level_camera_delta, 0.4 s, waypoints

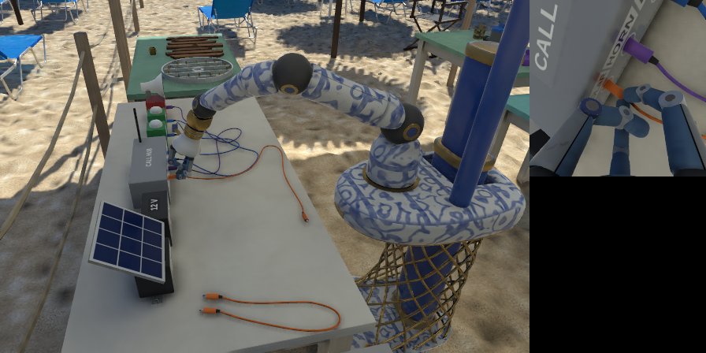R -282 679 1060, -44 90 -7, 88 45 15, 21, tips 0 26 105, 8 12 142, -8 13 142. Base. Camera 735, 0 54 84, 100 -1 0

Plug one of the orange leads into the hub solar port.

R516494503499500505503t500449528i511497484m489495484 B501500500
